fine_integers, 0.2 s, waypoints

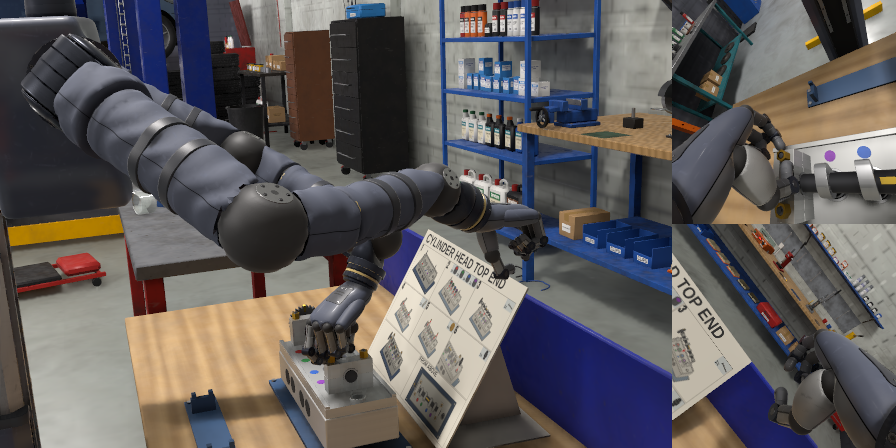R 666 -276 1093, 38 -4 -92, 87 34 35, 12, tips 17 28 107, 17 66 108, 6 43 74, -9 40 66, -21 39 59. L 411 -114 925, 0 0 -100, 93 36 0, 7, tips 18 -31 107, 18 -60 108, 7 -45 63, -10 -42 56, -22 -42 50. Base. Camera 53 -1274 1452, 30 92 -23, 95 -32 -5
66569,-27628,109334,16133,22696,2800,1164,1714,2784,10672,1734,6573,10810,613,4323,7363,-949,3995,6582,-2149,3902,5937,41117,-11382,92497,-17694,-25913,47,704,1814,-3060,10700,1796,-6032,10826,677,-4497,6258,-976,-4245,5578,-2186,-4200,5038,0,0,0

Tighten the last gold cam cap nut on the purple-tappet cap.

66558,-27677,109333,16134,22695,2805,1171,1674,2768,10695,1727,6559,10808,610,4350,7363,-952,3987,6580,-2112,3907,5898,41139,-11440,92475,-17454,-26077,25,895,1813,-3012,10641,1766,-6285,10797,678,-4451,6509,-1019,-4278,5593,-2149,-4203,5030,0,3,-2
